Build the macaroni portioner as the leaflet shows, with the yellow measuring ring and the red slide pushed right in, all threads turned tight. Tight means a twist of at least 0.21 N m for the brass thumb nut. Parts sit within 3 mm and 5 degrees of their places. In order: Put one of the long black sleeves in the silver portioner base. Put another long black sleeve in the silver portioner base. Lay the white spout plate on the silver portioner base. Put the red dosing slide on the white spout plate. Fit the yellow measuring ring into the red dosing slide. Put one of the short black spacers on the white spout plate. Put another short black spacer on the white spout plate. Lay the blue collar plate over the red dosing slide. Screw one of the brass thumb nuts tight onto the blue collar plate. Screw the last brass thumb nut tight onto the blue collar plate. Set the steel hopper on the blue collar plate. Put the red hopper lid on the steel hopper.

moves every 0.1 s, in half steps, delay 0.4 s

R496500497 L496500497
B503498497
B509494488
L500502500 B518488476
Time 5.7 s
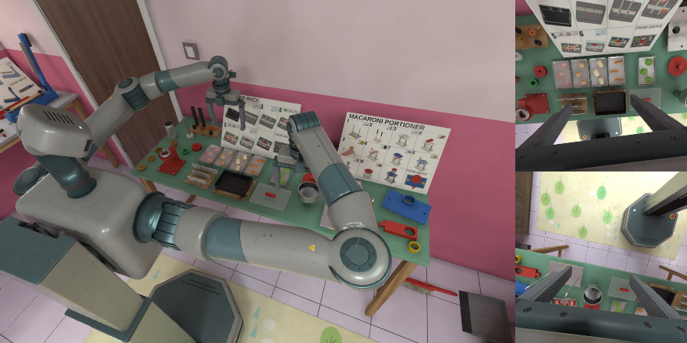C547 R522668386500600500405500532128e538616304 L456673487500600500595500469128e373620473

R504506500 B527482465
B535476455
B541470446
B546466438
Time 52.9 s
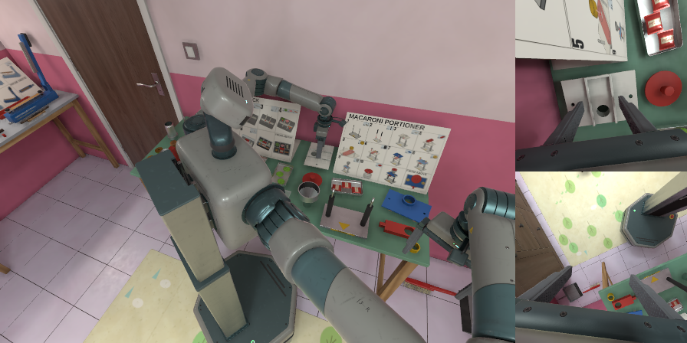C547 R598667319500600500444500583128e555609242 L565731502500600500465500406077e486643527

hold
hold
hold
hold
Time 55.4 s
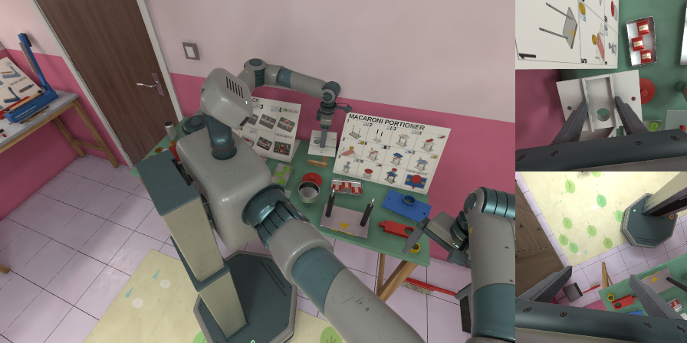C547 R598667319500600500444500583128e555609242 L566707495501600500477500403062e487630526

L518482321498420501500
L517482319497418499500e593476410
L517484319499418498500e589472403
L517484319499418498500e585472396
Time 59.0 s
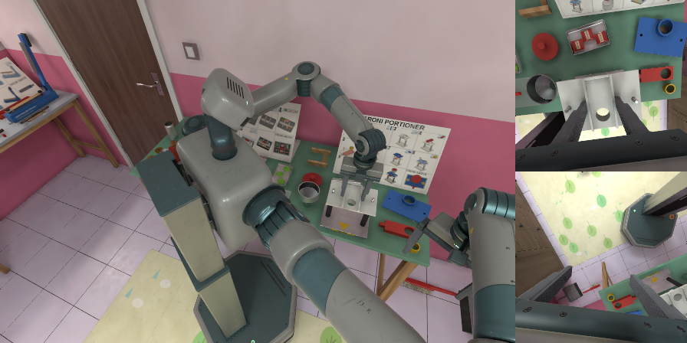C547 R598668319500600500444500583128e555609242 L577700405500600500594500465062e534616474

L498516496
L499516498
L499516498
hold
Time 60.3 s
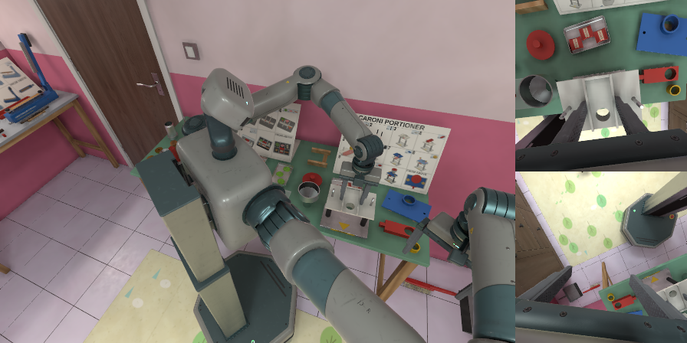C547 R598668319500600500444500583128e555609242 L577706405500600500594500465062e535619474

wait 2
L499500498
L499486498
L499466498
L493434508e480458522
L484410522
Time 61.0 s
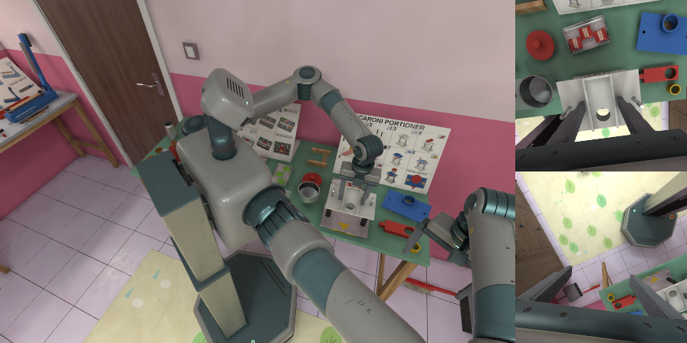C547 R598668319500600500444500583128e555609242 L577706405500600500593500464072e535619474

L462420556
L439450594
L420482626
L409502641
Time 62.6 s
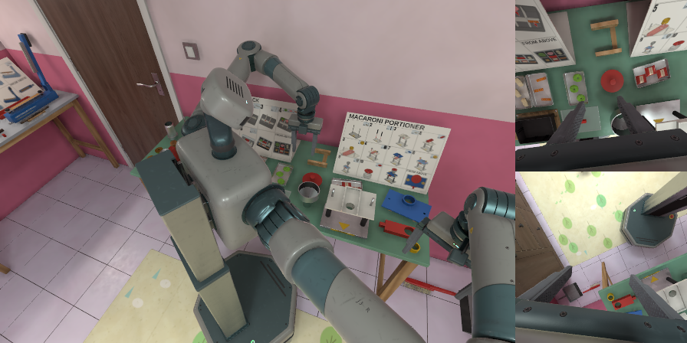C547 R598667319500600500444500583128e555609242 L535695467501600499593499464072e482613526

L369514617
L365514612
L363516609
L360516604501500502500
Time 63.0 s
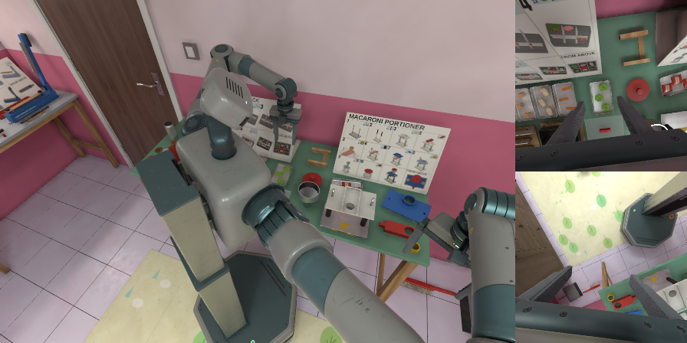C547 R598667319500600500444500583128e555609242 L516698488501600500593499463072e452618536

L356514599
L352514597
L350514593
L349514591
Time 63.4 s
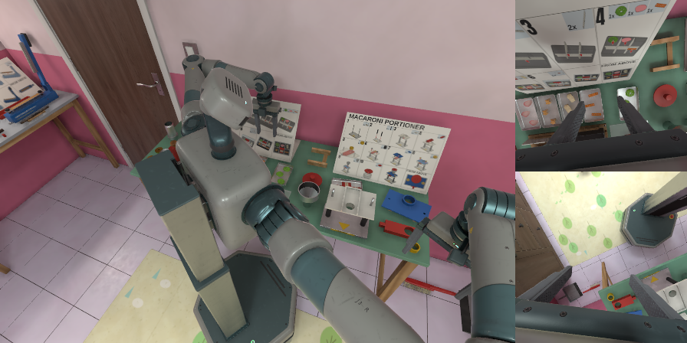C547 R598667319500600500444500583128e555610242 L492700508501600500593499463072e411630534

L348514590e372558416
L346514590e391558418
L346514590e405556419
L347514592e422546426
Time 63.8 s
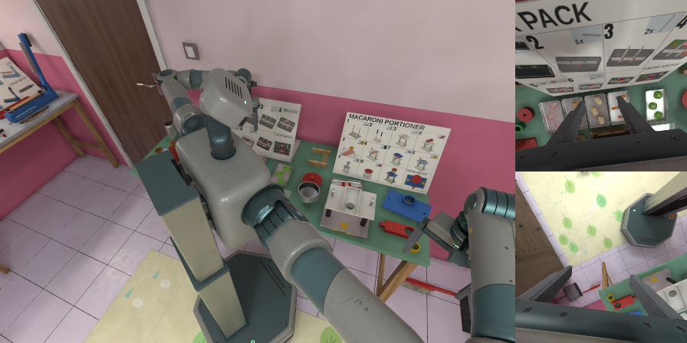C547 R598667319500600500444500583128e555610242 L472702522501600499593499463072e389638526

L350514593e439536435
L351516595e454526447
L355528597e464516458
L357542598502502504500e475508470
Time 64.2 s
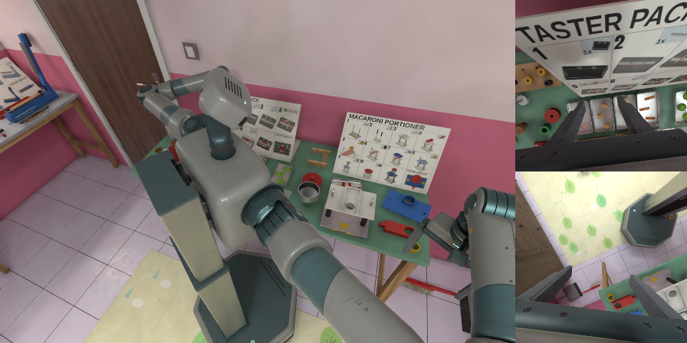C547 R598667319500600500444500583128e555610242 L447704536501600499593499463072e367648511

L364558597e486506482
L366568598e498504496
L371576598e506500508
L373578597e515496519
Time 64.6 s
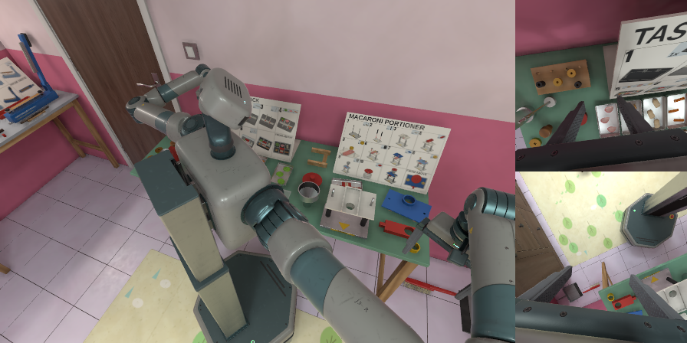C547 R598668319500600500444500583128e556609242 L424707552501600499593499463072e357654500

L380576591e522494529
L392570582
L417560565
L444550543
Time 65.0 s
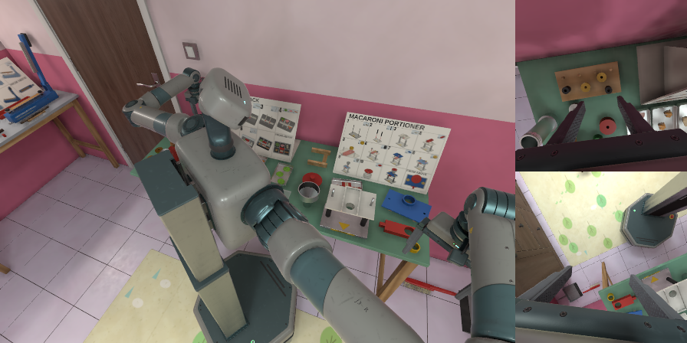C547 R598667319500600500444500583128e556610242 L403718567501600498592499462072e354656495

L470534525
hold
hold
hold
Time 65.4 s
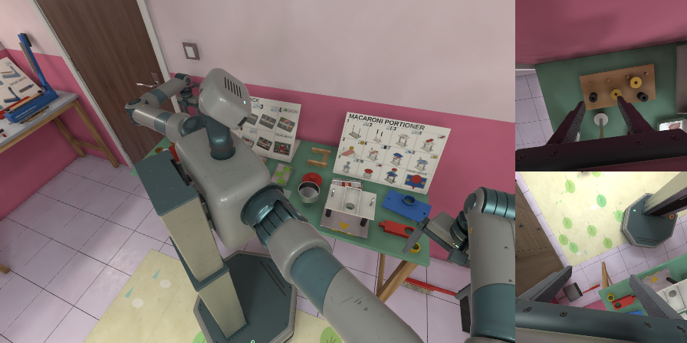C547 R598667319500600500444500583128e556610242 L387730579501600498592499462072e355655498

L499500498502500499500
hold
hold
hold
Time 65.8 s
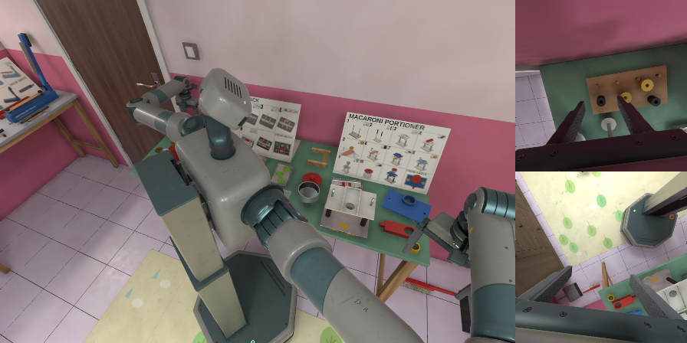C547 R598668319500600500444500583128e556610242 L384733582500600500592500462072e356655499

hold
L502500495
hold
L502498495
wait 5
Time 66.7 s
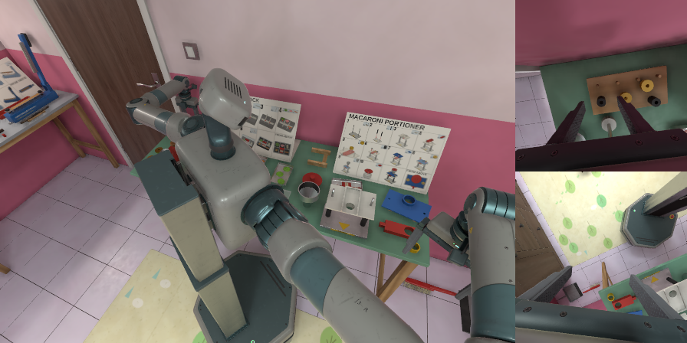C547 R598667319500600500444500583128e556610242 L384733582500600500592500462072e356655499

R500510491503504501500
R503516494504508503500
R510526497506512503500e532524510
R514536501509518504500e541546510
R520546508512522505500e548566509
R523556513513528507500e554580512
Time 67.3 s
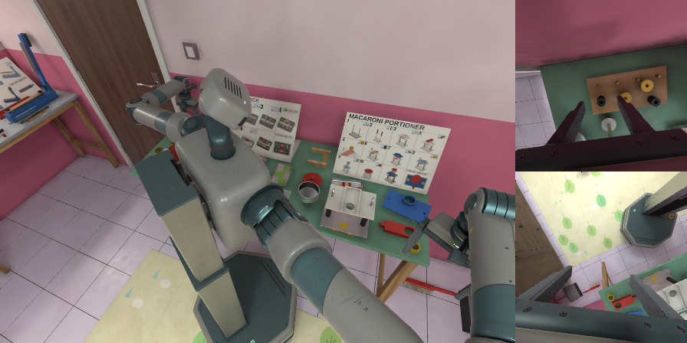C547 R599668319499600501445499583128e556610242 L384733582500600500592500462072e356655499

R525566521512530510500e562596515
R530574531513534511500e574612524
R532582544514536513500e579622530
R534588556513538516500e586632543
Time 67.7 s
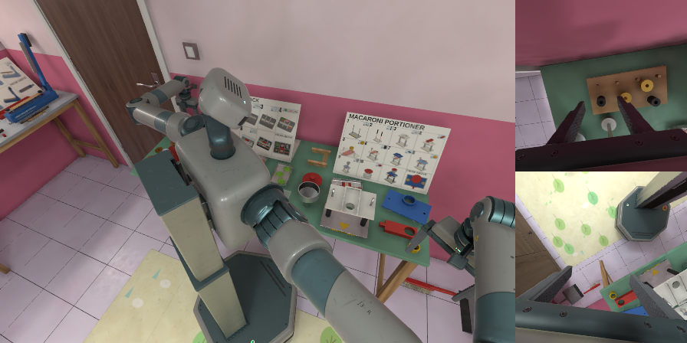C547 R601673321497600506454493588128e557614241 L385733582500600500592500462072e356655499

R534592568511538517500e591636552
R533594580509538518500e592632567 Le516498521
R532596590507536517500e595626576
R531594601501534515500e601610592
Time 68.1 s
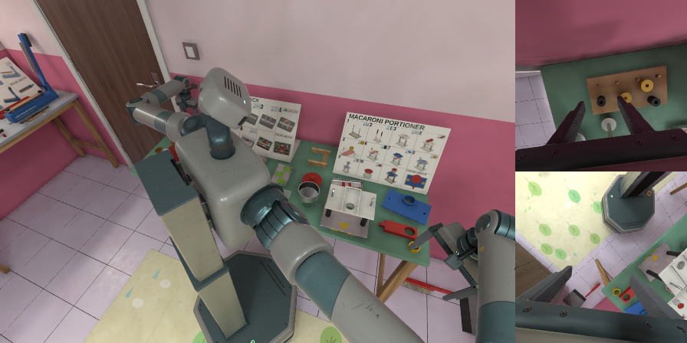C547 R607684326492599514472484595128e563623242 L385733582500600500592500462072e356655499

R530592613499534514500e604594606
R528586617495532512500e602572616
R523580617491530509500e596558621
R522574615489526506500e593542628
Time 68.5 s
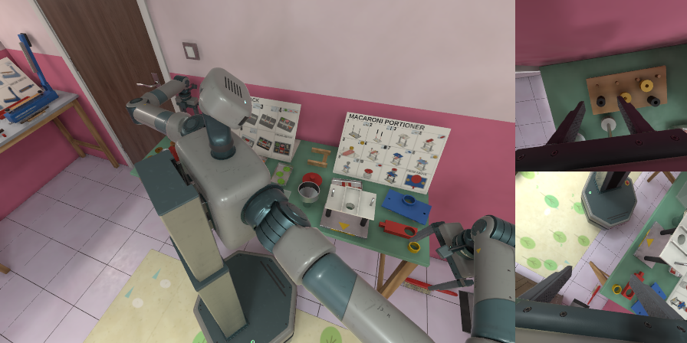C547 R612699339486597521495478597128e573640249 L385733582500600500592500462072e356655499

R521564611485524501500e588528632
R521558604485522497500e582512633
R522548597483522493500e575496628
R524540587484520491500e567486625
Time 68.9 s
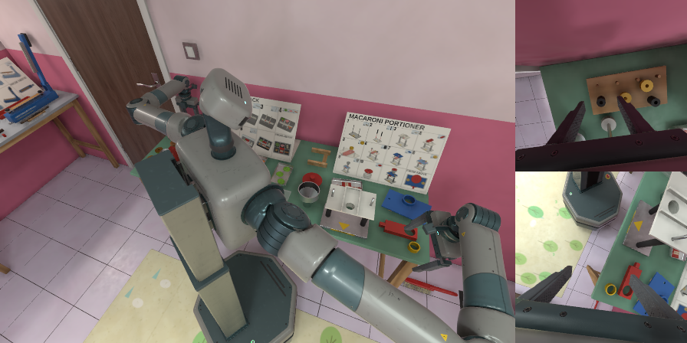C547 R616712358482596520513482597128e587652263 L385732582500600500592500462072e356655499

R522532576483518489500e558478618
R524526567484516488500e551476618
R526520557485514485500e543472606
R524514546488514486500e535472597
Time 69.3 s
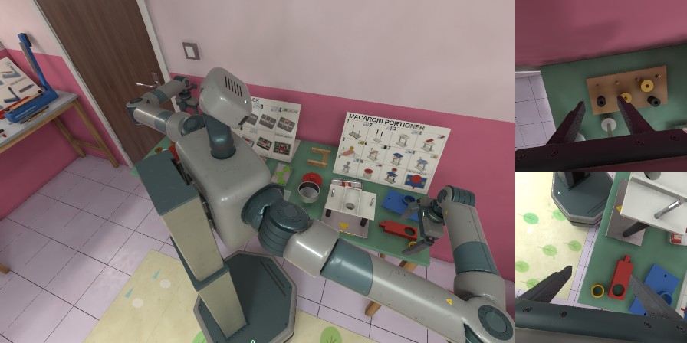C547 R620722377486598512527492596128e601654285 L385733582500600500592500462072e356655498

R523510535490512485500e529470584
R519506528492510489500e523476574
R515504519493506490500e519484565 L502500495
R511502512496504493500e514490552
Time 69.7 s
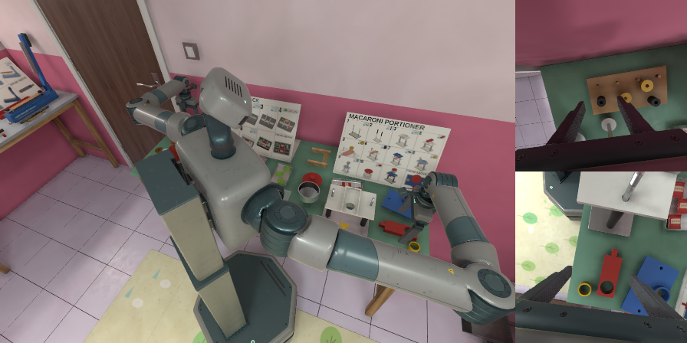C547 R624725388493600504534498594128e607650299 L385733582500600500592500462072e356655498

Re511490542
hold
hold
R499502498
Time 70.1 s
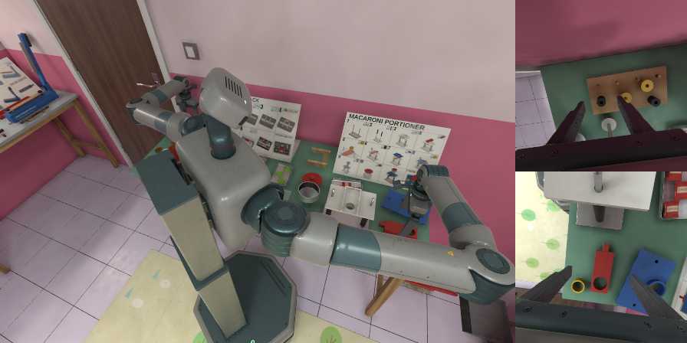C547 R626726392499600500538500592128e609647305 L385733582500600500592500462072e356655498

hold
hold
hold
hold
R499504494
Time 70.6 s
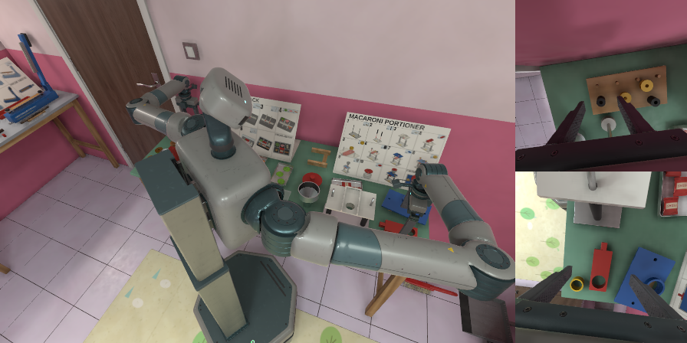C547 R627726392500600500539500592128e610646307 L385733582500600500592500462072e356655498

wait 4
R498502496500500500460
R498502496500500500460
R498502496500500500460
R500502496500500500476
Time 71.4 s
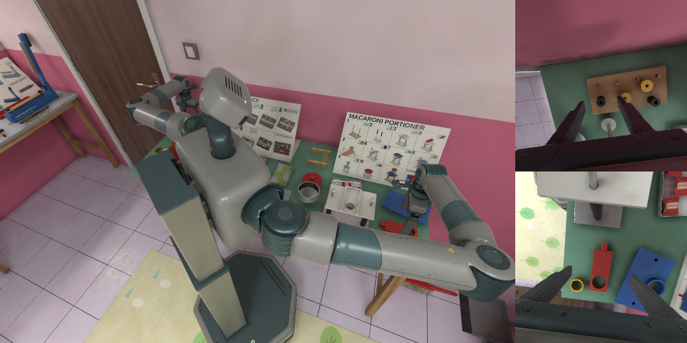C547 R627726392500600500539500592128e610646306 L385733582500600500592500462072e356655498

hold
hold
R499506498
R499518498
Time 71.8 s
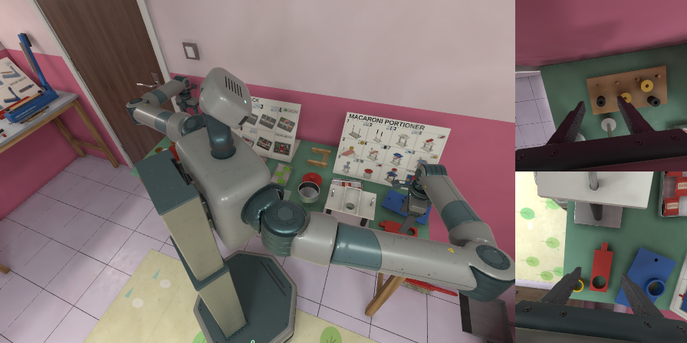C547 R627726392500600500539500592074e610646306 L385733582500600500592500462072e356655498

R499532498
R498546496
R498554496
R499556498
R499554498
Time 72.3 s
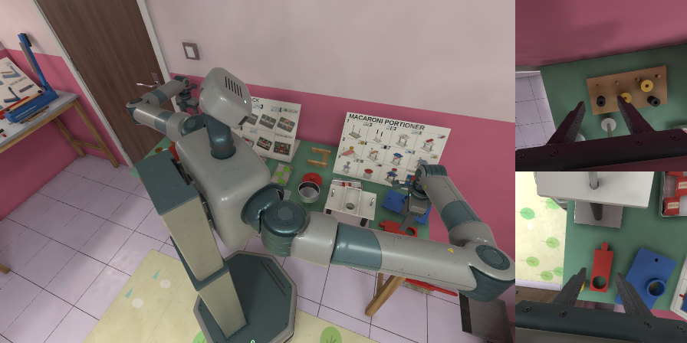C547 R627727392500600500539500592066e610646306 L385733582500600500592500462072e356655498

R499548498
R498538496
hold
hold
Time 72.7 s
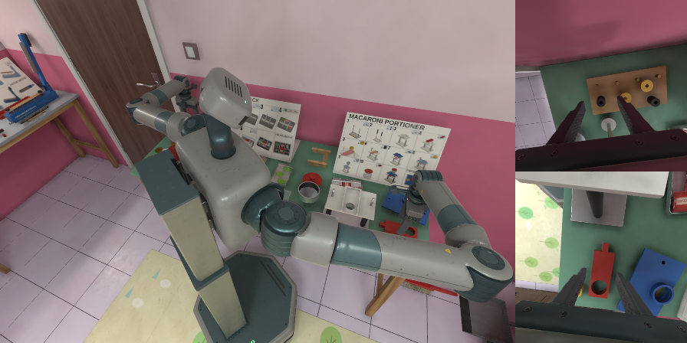C547 R627735392500600500539500592066e610650307 L385733582500600500592500462072e356655498

hold
hold
R501502497500500500460
R501502497500500500460
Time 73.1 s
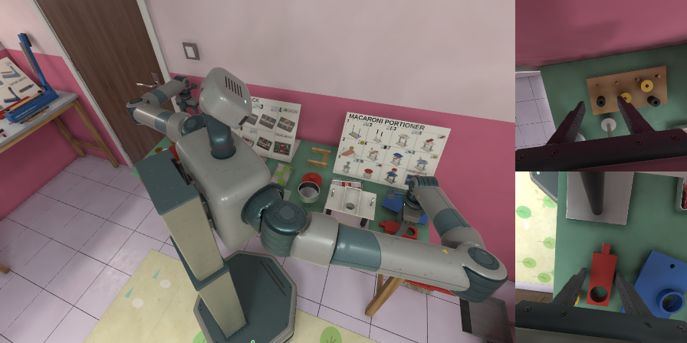C547 R627741392500600500539500592066e609653308 L385733582500600500592500462072e356655498

R501502497500500500460
R499502498500500500490
R499502498500500500490
R499502498500500500490
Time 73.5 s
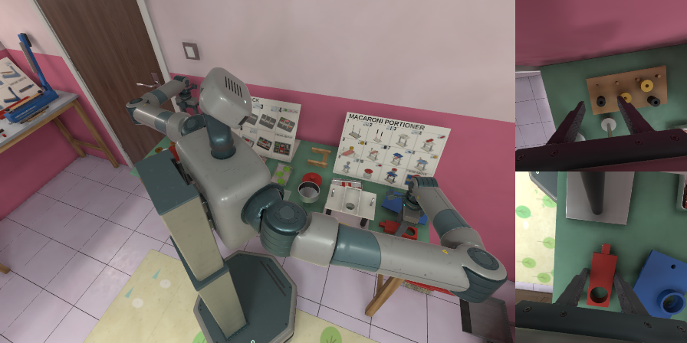C547 R627741392500600500539500592050e609653308 L385733582500600500592500462072e356655498

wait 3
R499490498
R498474496
R496446497500498500500
R495420498500494500500
R487396500500488500500
R478380501500480500500
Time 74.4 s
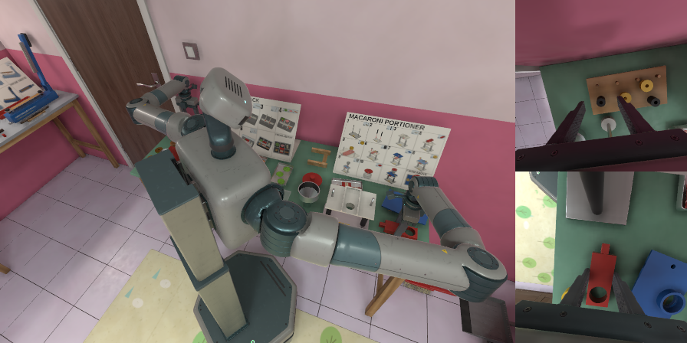C547 R627741392500600500539500592049e610653308 L385733582500600500592500462072e356655498

R471372502500474500500e509436520
R467368502501470502500
R465366503499468503500
R463366504499468503500
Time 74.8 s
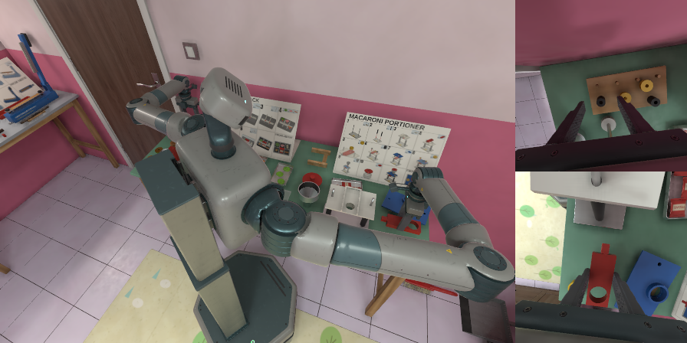C547 R625728392500600500535500594049e610648307 L385733582500600500592500462072e356655498

R454376506498458501500
R441392509500448500500
R426424510500434500500
R415454511500424500500e508472545
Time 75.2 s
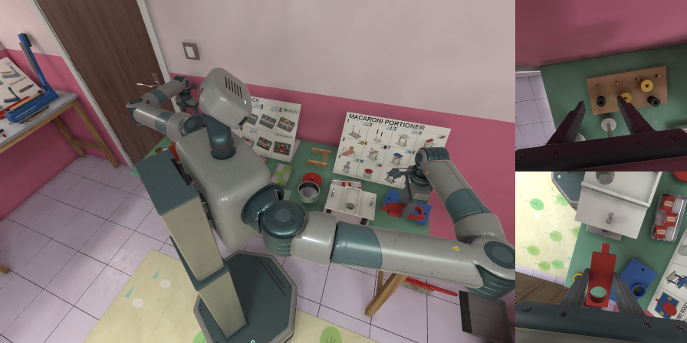C547 R620706393500600500520500598049e610638305 L385733582500600500592500462072e356655498

R407480513498418501500e511484555
R405494514498416501500e512488557
R404500515499414503500e512492561
R404500515501414502500
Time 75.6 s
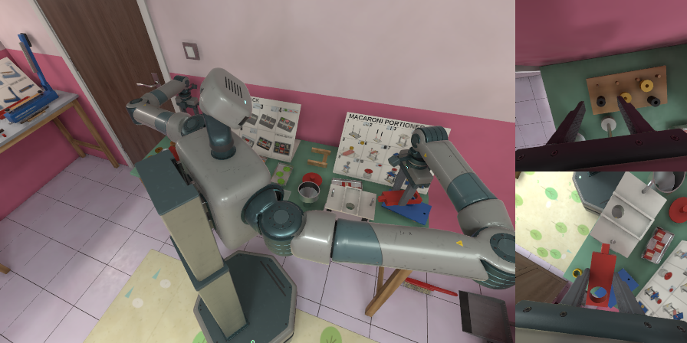C547 R611690395500600500490500600049e610631306 L385733582500600500592500462072e356655498

R405502517501414502500
R405508514501414502500
R412530513501422502500
R422556512500432500500
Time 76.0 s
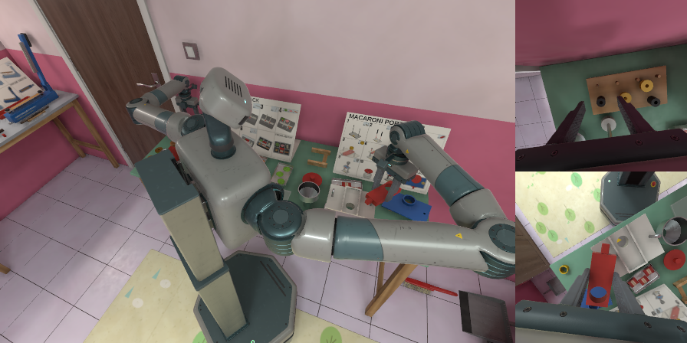C547 R596688398500600500446501584049e610629310 L385733582500600500592500462072e356655498

R445566507500450500500e509530563
R467560502500470500500
R484542499501486502500
R492522498501494502500
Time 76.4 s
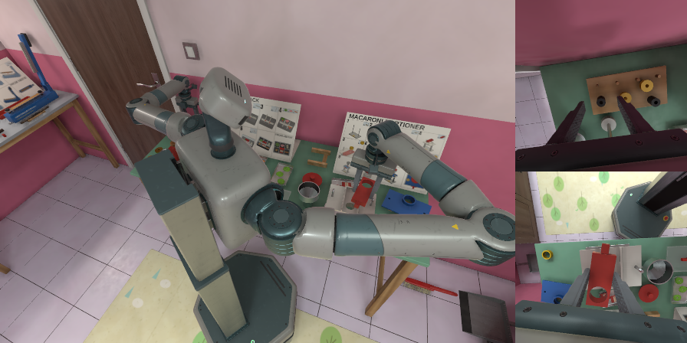C547 R581690400500600500414500551049e612629317 L385733582500600500592500462072e356655498

hold
hold
hold
hold
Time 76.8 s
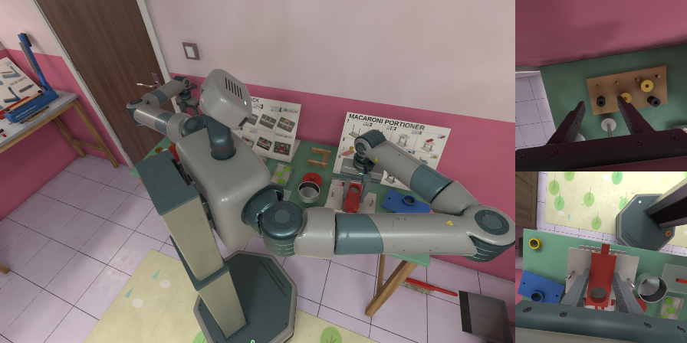C547 R576699401500600500407500536049e612634322 L385733582500600500592500462072e356656498

R500504496
R500508496
R499512494
R499514494
R500516496
R500516496
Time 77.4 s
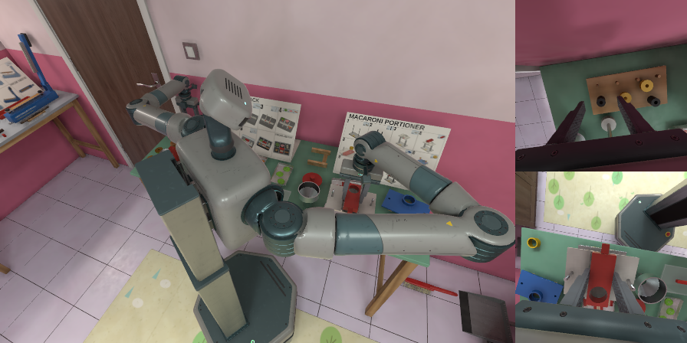C547 R575700401500600500406500535049e612635322 L385733582500600500592500462072e356656498

R501516497
R500512500
hold
R500504500
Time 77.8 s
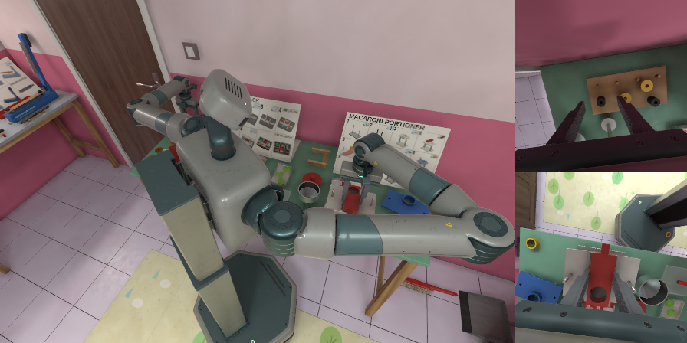C547 R575702401500600500406500535049e612636321 L385733582500600500592500462072e356656498

hold
hold
hold
R501502497500502500511
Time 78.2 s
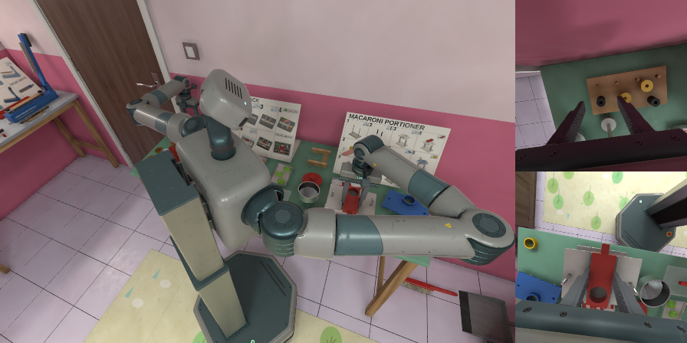C547 R575704401500600500406500535049e613637322 L385733582500600500592500462072e356656498

hold
hold
R498502496
hold
hold
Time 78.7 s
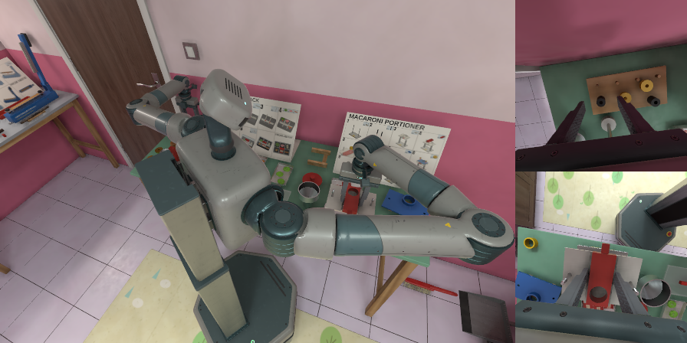C547 R576704402500600500406500535060e613637322 L385733582500600500592500462072e356656498

R500494496
R500476496
R510454493
R526432484500504500500
R550428471500510500500
R582446454500516500500e492472455
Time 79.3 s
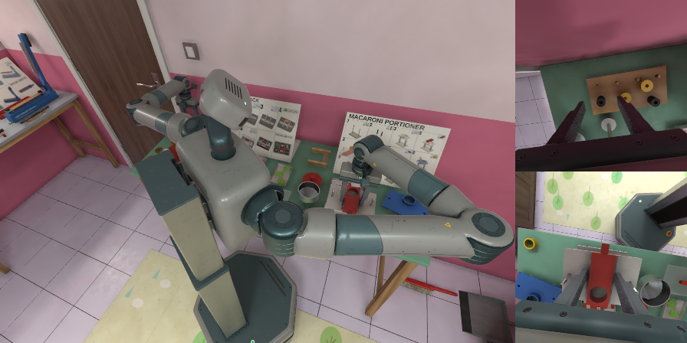C547 R575703402500600500407500536060e613637322 L385733582500600500592500462072e356656498

R605470442500520500500e489486440
R621492434500522500500e487500437
R623514433500522500500e487512441
R616540436499522498500e489522454
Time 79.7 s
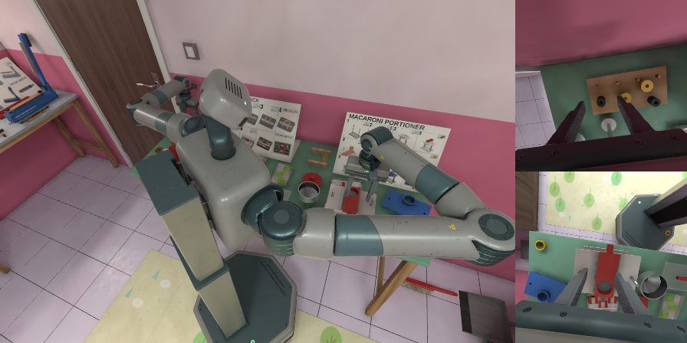C547 R580693399500600500408500539060e612633318 L385733582500600500592500462072e356656498

R605566442499520498500
R596588447499520498500
R589600450501518497500
R586608452501516497500
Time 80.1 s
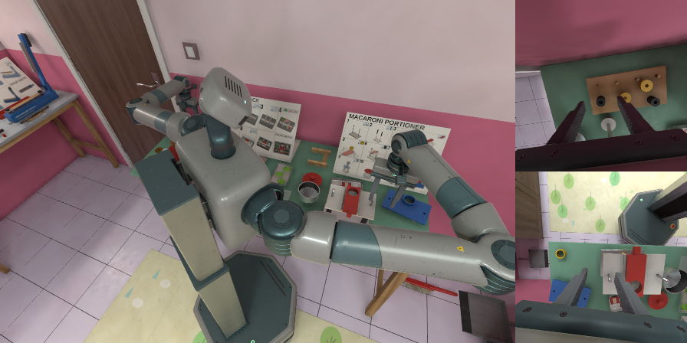C547 R601693389499600500414499550060e608633301 L385732582500600500592500462072e356655498

R584612453501516497500
R582612454501516497500
R580612458501516497500
R574608461501514497500e505534518
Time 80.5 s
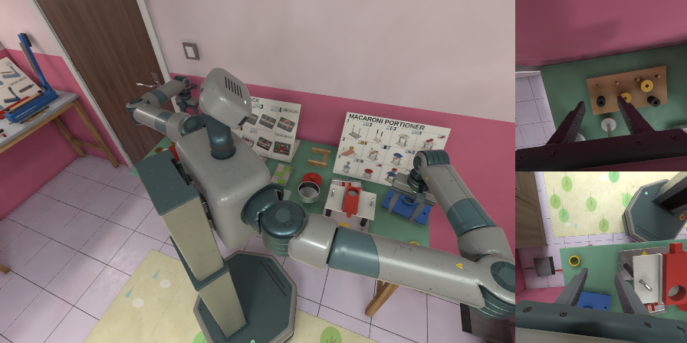C547 R615705382499600500419499558060e606638295 L385733582500600500592500462072e356655498

R562596467501510497500
R544578477501508497500
R526556484
R511532492
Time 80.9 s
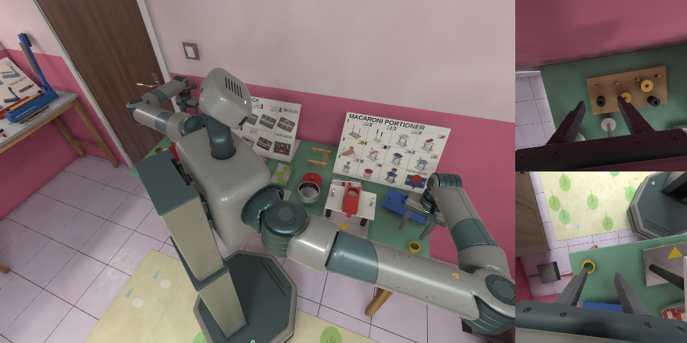C547 R628722375499600500424499565060e605645291 L385733582500600500592500462072e356655498

R504516495
hold
R499504498500500500500
hold
